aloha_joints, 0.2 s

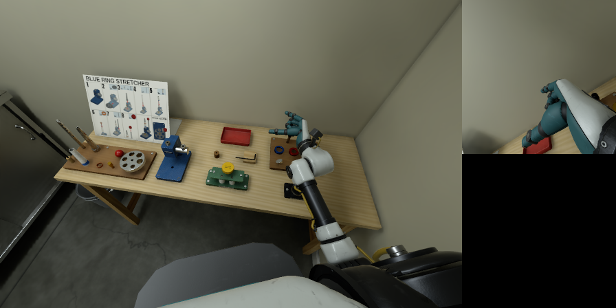R joints -1 20 101 12 -15 87, 557 -309 1043, 76 61 -21, 64 -77 10, 72, tips 15 -12 123, 15 105 124, 6 44 75, -10 40 66, -21 39 60. Torso joints 448. Base. Camera 64 -19 1543, 60 -12 -79, -20 -98 0
[-0.022, 0.358, 1.766, 0.205, -0.270, 1.519, 0.75, 0.015, -0.012, 0.123, 0.015, 0.105, 0.124, 0.006, 0.044, 0.075, -0.010, 0.040, 0.066, -0.021, 0.039, 0.060, 0.448, 0.000, 0.000, 0.000]

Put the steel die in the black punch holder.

[-0.063, 0.390, 1.787, 0.087, -0.428, 1.657, 0.74, 0.015, -0.012, 0.123, 0.016, 0.106, 0.124, 0.006, 0.044, 0.075, -0.010, 0.040, 0.066, -0.021, 0.038, 0.060, 0.448, 0.000, 0.000, 0.000]
